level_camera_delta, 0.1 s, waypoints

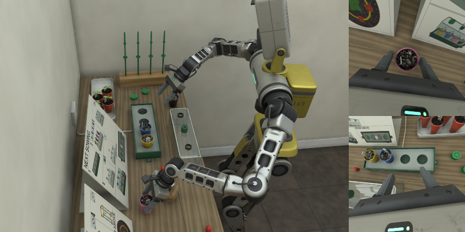R 3 1073 1374, -59 77 -26, -40 0 92, 68. L -43 1173 841, -47 88 -8, -17 0 99, 70. Base. Camera 1231, 4 65 76, 100 -5 0

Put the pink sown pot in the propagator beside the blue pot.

R500500499500499500500 L500506501500501500500 B500500500
